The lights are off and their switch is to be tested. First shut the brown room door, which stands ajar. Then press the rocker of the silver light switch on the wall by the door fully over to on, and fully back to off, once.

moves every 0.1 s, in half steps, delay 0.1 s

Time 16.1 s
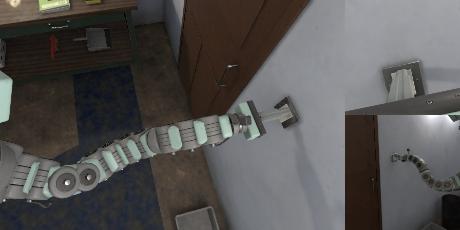C568 R601648314597501525525500403000e486682296

R477498494501500498540
R461500490500500500540
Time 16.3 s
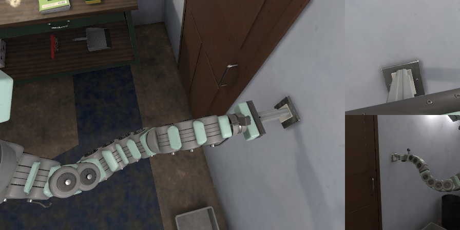C568 R600648313597500525525500403000e486683296

R449500489500500500540
R443500489500500500540e454506531
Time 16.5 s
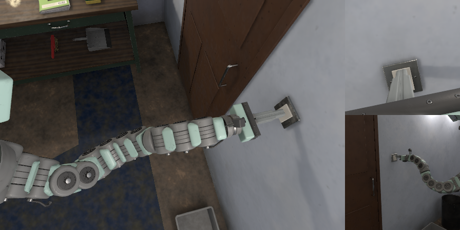C568 R595648312597500525525500403003e483684297

R440500486500500500540
R440500484502500501540
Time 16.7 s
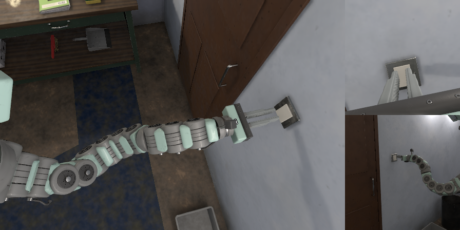C568 R589647311597500525525500403021e479685300

R447500488500500500540
R456500488500502500540
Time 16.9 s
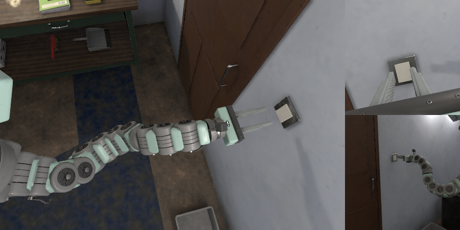C568 R583647309597499525525500403039e474686302

R467502493499502502540
R479502494499500502540
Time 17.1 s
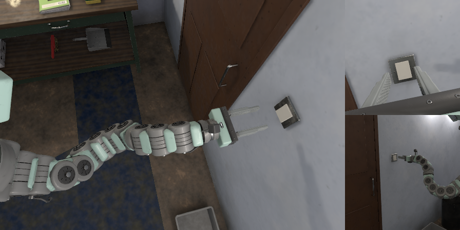C568 R578647308597500525525500403057e471687304

R490498499500500500540
R498498499500500500540
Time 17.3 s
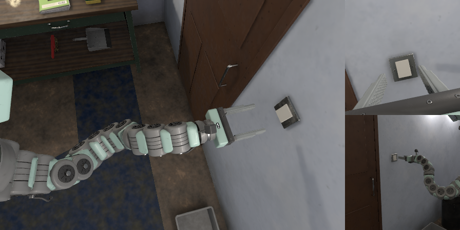C568 R577648307597500525525500403075e469687305

hold
hold
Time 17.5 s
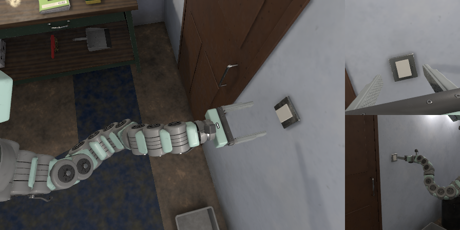C568 R577648308597500525525500403093e469687305

hold
hold
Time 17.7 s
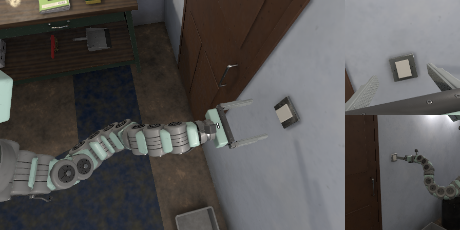C568 R577647308597500525525500403110e469687305

hold
hold
